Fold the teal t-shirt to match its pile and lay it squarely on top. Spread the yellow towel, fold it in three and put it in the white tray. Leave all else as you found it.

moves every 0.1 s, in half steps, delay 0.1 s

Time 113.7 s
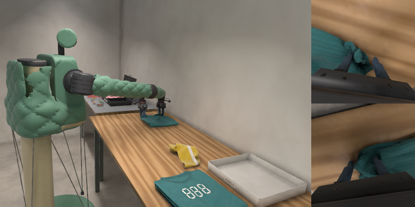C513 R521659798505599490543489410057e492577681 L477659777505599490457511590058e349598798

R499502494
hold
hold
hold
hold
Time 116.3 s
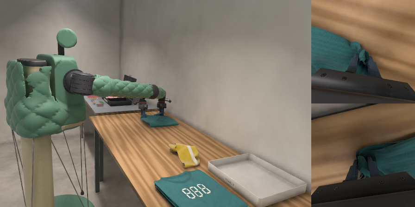C513 R523659796505599491543489410024e495577678 L479659774506599487457515589023e350599797

R501504492500500500494 L501504494500498500495
R501504492 L501502494
R501504490500500500494 L501502494502500502494
R503504490
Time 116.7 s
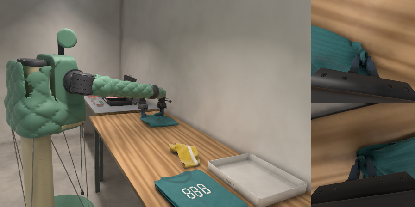C513 R523659795505599490543489410015e495577678 L479658773507599486457515589015e350600797

R503504490500500500495 L501504494500500500494
R503504492 L501504494500500500500
R503504492500500500494 L501504494500500502494
R501504490500500500494 L501502494500500502494
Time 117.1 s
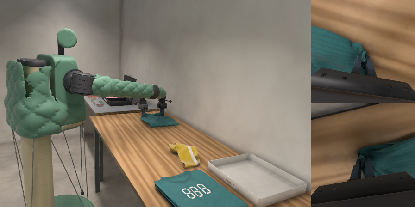C513 R524659794505599490543489410008e496577677 L479658772506599487457515589008e351600797

L501504494
hold
hold
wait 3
R499494494 L500494496
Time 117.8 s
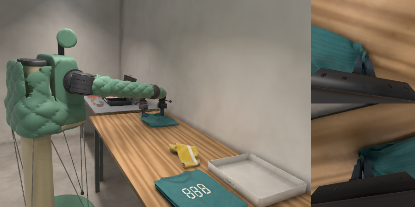C513 R524659794505599490543489410008e497577676 L480658772506599487457515589008e351600797

R501484492500500502500 L500484496
R501472492 L501470494502500500500
R501460492 L501458492
R503448490 L501448490
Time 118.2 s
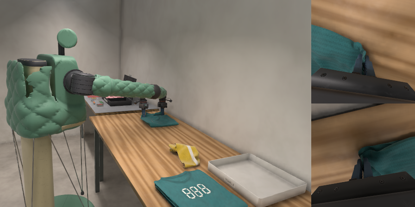C513 R524656793504599490543489410007e498575675 L480655771506599487457514589007e351598797

R503444490502500500500 L501448490502500500500
R503444488502500502500 L505446489502500502500
R504448485502500502500 L506446487504500502500
R508450485e498482504 L506448485504500502500
